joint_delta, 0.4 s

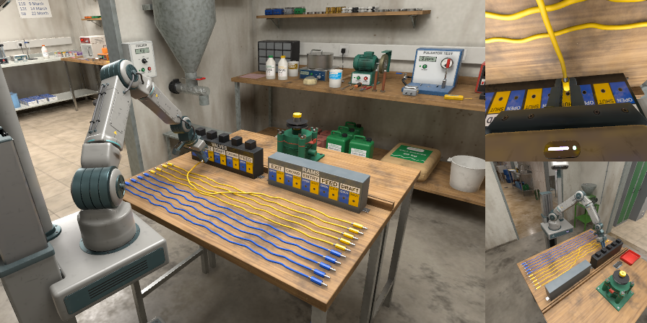R joints -49 45 -23 98 12 13 17, 621 306 53, 49 7 -87, -14 99 0, 12. Torso joints 492. Base. Camera -186 -860 664, 61 68 -41, 73 -68 -4

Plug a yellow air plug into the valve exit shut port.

R513512505472499513496488 B500500500
